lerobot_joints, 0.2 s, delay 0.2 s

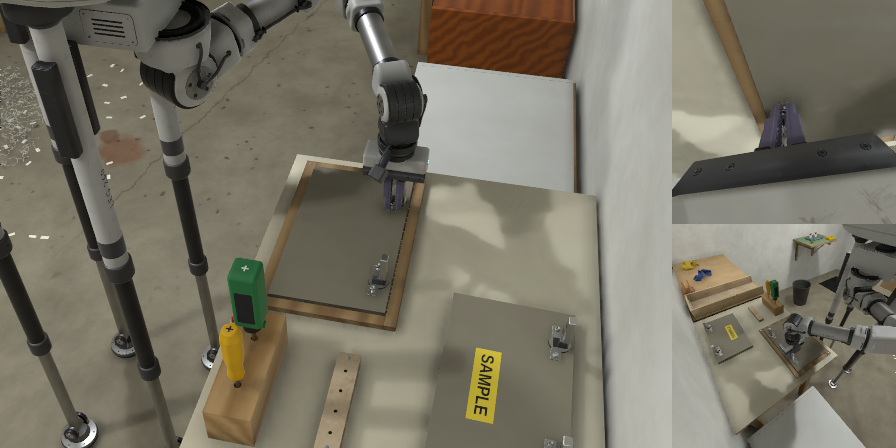R joints -61 102 96 126 84 78 26, 631 -9 36, 0 0 -100, -100 -1 0, 8. Torso joints 637. Base. Camera 757 -1049 999, -16 70 -70, 98 22 0
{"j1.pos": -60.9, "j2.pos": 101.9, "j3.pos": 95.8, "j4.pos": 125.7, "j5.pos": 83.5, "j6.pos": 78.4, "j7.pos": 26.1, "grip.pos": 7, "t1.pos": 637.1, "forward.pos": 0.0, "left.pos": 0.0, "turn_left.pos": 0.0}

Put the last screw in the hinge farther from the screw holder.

{"j1.pos": -60.9, "j2.pos": 101.8, "j3.pos": 96.0, "j4.pos": 125.7, "j5.pos": 83.7, "j6.pos": 78.3, "j7.pos": 26.1, "grip.pos": 17, "t1.pos": 637.1, "forward.pos": -0.2, "left.pos": -0.1, "turn_left.pos": 0.0}
